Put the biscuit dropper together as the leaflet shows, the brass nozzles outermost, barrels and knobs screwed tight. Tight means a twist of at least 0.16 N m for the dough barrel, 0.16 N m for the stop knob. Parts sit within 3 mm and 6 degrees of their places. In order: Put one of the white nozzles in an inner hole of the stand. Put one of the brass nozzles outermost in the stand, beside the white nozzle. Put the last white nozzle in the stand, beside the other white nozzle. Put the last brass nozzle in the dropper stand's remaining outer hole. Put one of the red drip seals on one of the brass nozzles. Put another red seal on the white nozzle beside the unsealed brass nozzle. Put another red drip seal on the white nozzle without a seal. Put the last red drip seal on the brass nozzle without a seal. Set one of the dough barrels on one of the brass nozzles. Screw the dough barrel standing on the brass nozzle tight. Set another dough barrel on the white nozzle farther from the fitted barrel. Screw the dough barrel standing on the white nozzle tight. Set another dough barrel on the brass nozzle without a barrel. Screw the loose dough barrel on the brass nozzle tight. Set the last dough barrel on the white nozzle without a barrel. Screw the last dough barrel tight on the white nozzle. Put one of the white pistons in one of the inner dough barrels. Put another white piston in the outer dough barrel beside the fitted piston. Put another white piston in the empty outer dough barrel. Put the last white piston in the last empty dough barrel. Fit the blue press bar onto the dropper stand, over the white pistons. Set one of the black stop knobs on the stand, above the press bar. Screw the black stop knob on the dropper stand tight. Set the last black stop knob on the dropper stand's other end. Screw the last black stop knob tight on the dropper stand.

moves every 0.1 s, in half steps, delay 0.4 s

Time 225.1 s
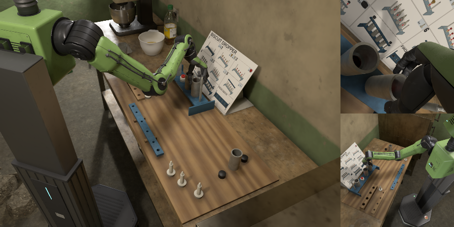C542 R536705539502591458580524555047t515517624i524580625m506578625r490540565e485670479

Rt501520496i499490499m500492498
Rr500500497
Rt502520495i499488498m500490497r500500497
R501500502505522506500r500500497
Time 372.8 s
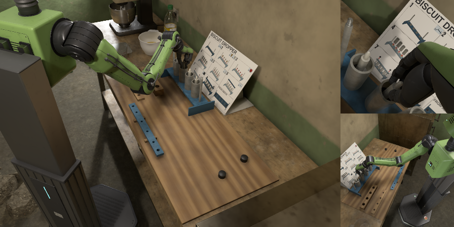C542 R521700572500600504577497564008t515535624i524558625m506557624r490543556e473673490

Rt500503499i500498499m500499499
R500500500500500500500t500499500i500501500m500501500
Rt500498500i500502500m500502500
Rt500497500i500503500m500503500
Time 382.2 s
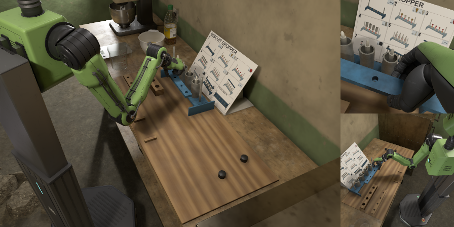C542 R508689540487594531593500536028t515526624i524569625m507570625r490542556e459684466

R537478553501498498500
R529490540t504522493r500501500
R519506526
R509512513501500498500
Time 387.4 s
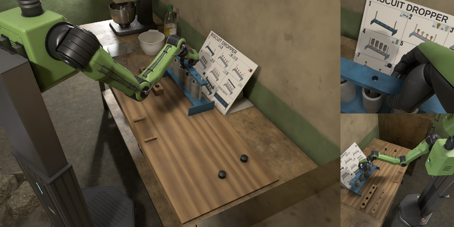C542 R525695563486594531592501539029t516526624i524569625m507569625r490543556e467673481

hold
hold
hold
R498498499t501509498i499495499m500495499
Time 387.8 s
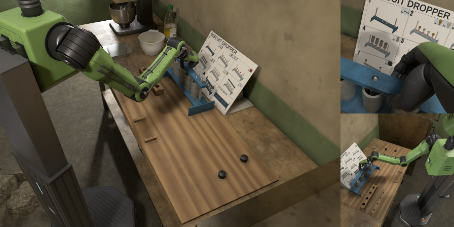C542 R525698563486594531592500539029t515525624i524569625m506569625r490543556e467674481

Rt501500500i500499500m500499500
Rt500499500i500502500m500502500
Rt500498500i500503500m500503500
Rt500497500i500504500m500504500
Rt500493500i500506500m500506500r500499502
Rr500498506
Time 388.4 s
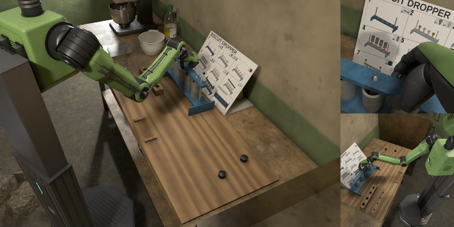C542 R525698563486594531592500539030t515524624i524570626m506570626r490543556e467674481

Rr500497507
Rr500498506
Rr500499504
R500488500t500499500i500501500m500501500
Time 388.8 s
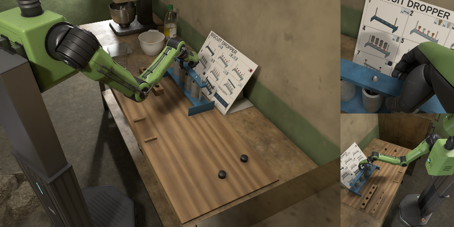C542 R525698563486594531592500539042t515519624i524576626m506576626r490543557e467674481

R500464500r500500502
R507444485498504499500
R519440460497510498500
R531452430495516497500
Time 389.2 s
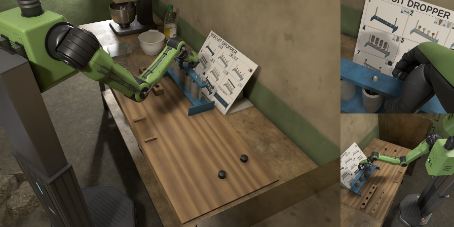C542 R525698563486594531592500539046t515516624i524577626m506577626r490540565e467674481

R544472402492522497500
R553490389489528498500
R553500384488530497500
R553506384487530499500
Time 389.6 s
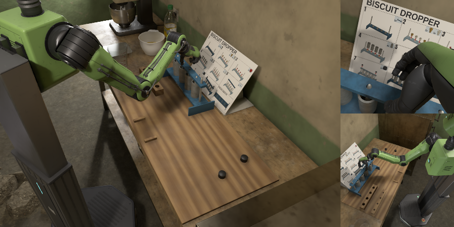C542 R527688559488594531593500536048t515516624i524578626m506578626r490540566e470672480

R555512385485532497500
R555516385484532499500
R555518385484532499500
R555522385484534499500
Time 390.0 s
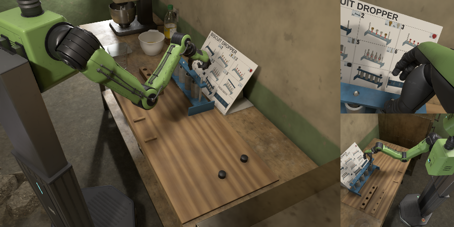C542 R539685533497597525599500515048t515516624i524578626m506578626r490540566e479674463

R554524387483536501500
R554526387482536503500
R555530388483536504500
R554534390484536502500
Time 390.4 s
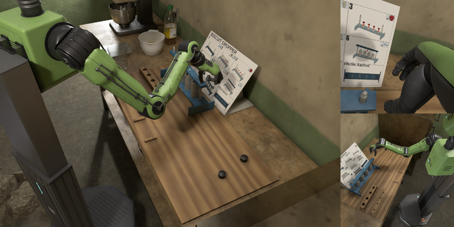C542 R551688509502599514600499491048t515516624i524578626m506578626r490540566e486672447

R553536389483534504500
R553540389485532505500
R550544392487528506500
R547550397488522504500
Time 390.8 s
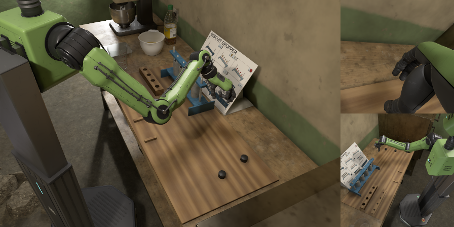C542 R561694488502600503595499468048t515516624i524578626m506578626r490540566e490668439

R545554405491516503500
R538558420494510506500
R530558436497502505500
R520558454498494503500
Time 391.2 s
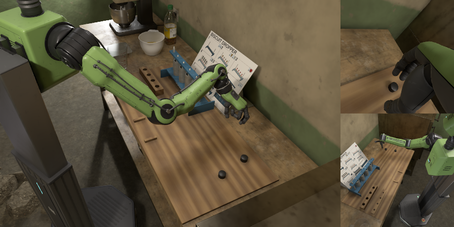C542 R572703464498600492584498446048t515516624i524578626m506578626r490540566e495663434

R512556470500490500500
R506544487500490500500
R500522496500494500500
hold
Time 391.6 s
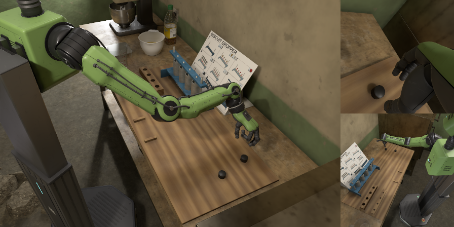C542 R581717445492599487580499440048t515516624i524578626m506578626r490540566e498659434

hold
hold
hold
R502516501500494500500
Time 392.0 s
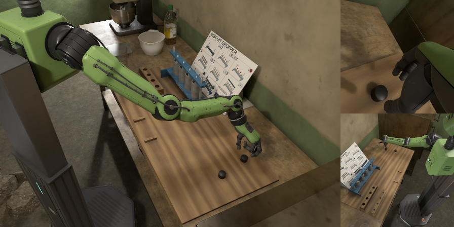C542 R583725442492599487583499444048t515516624i524578626m506578626r490540566e498660435

R502532501500486500500
R501542503502484501500
R499542502503484499500
R499536502501484498500
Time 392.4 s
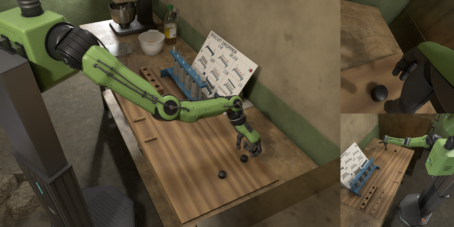C542 R583726442493599487584499446048t515516624i524578626m506578626r490540566e498660435

R497528501500486500500
R498516499
hold
hold
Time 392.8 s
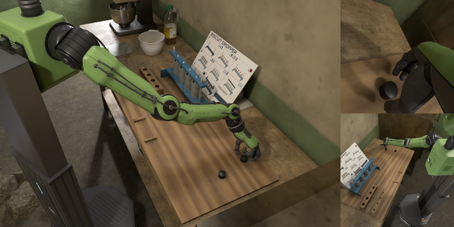C542 R583734442494599487590500456048t515516624i524578626m506578626r490540566e497661436

hold
hold
R500500500
R502500501
hold
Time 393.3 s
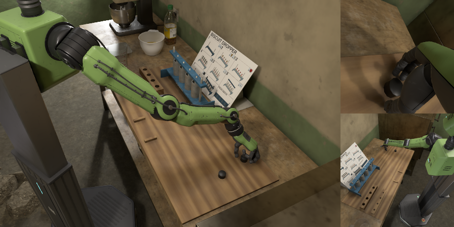C542 R583736442494599487591500459048t515516624i524578626m506578626r490540566e496661437

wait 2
Rt500509500i500491500m500491500
Rt500512500i500488500m500487500
Rt500508500i500491500m500491500
Rt500505499i499497499m500497499r500500499
Rt501512497i499495498m500495497r500500497
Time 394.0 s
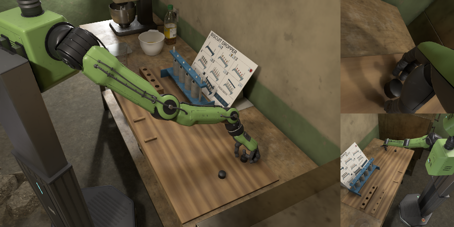C542 R583736442494599487591500459044t515517624i524576626m506576626r490540566e497661437

Rt501519494i499491497m500491496
R499488502500504500500t501518495i499491498r500500497
R497466508498510499500i499491498r500500497
R488448526498510499500m500491497r500500497
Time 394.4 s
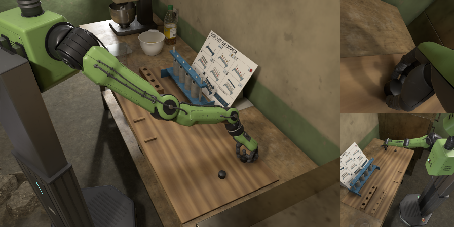C542 R583736442494599487591500459028t515525624i524568625m506568625r490540566e497661437

R474440548497504498500r500500497
R464436570498492499500r500501497
R458432584497482501500
R452432593499474502500
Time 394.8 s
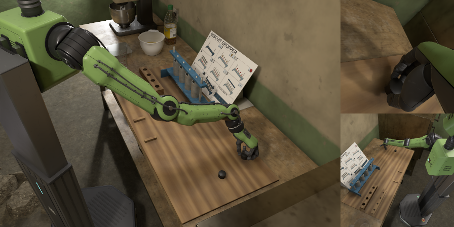C542 R582730444494599487589499455024t515528624i524567625m506567625r490540561e496662435

R452434597499468502500r500501498
R451436599501464503500
R449438601501462503500
R450438603501458503500m500492498r500501499
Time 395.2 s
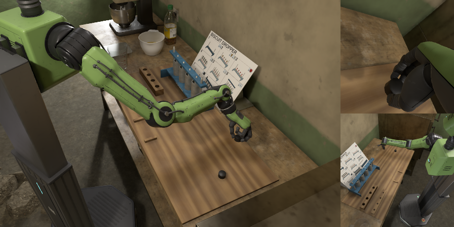C542 R573716461497599485594498465024t515528624i524567625m506567625r490541558e492666432

R449440605502456501500
R450440603502456501500
R449442601501456503500
R451446599501458503500
